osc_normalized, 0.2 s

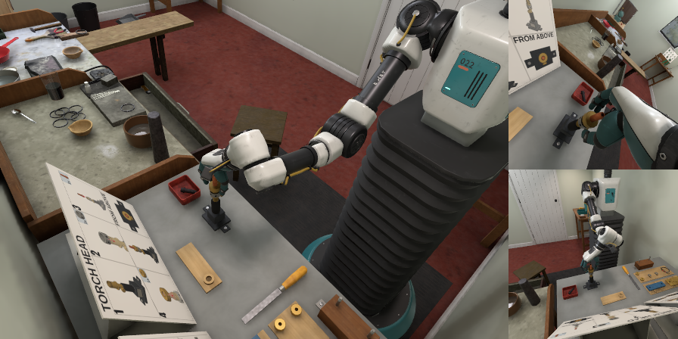R 564 -303 156, 0 0 -100, 9 -100 0, 43, tips 15 18 124, 23 75 125, 6 76 125, -10 41 66, -22 39 59. Base. Camera 888 204 828, -47 -52 -71, -78 63 6

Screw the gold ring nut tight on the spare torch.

[-0.003, 0.003, 0.077, 0.000, 0.000, 0.000, -0.12, 0.000, -0.048, 0.000, 0.000, 0.048, 0.000, -0.001, 0.049, 0.000, 0.000, 0.000, 0.000, 0.000, 0.000, 0.000, 0.000, 0.000, 0.000]
